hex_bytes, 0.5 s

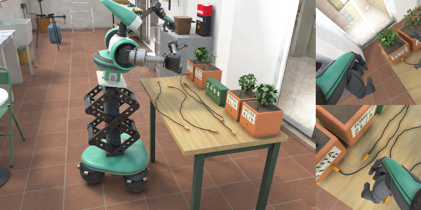R 159 667 2081, -3 82 57, 34 55 -76, 12, tips 17 27 106, 17 66 108, 6 44 74, -10 40 66, -22 39 59. L 97 407 2246, 0 100 0, -97 0 -26, 12, tips 17 -28 107, 18 -66 108, 6 -44 74, -10 -40 67, -22 -39 60. Base. Camera 758, 1 42 91, 100 -1 0

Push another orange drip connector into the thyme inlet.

8369497DF7836C33A9DE3800800800800800800800800800800800800800800800800800800800800800DFE800800800800800800800800800800800800800800800800800800
